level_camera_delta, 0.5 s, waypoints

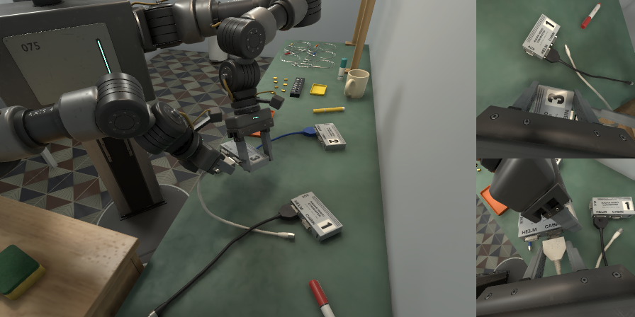R -53 431 475, 48 79 38, 64 -2 -77, 39. L 31 435 490, 18 87 -46, -76 -17 -63, 65. Camera 554, -3 66 75, 100 4 0

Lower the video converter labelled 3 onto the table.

R505499501500500500461 L498500504501500501490
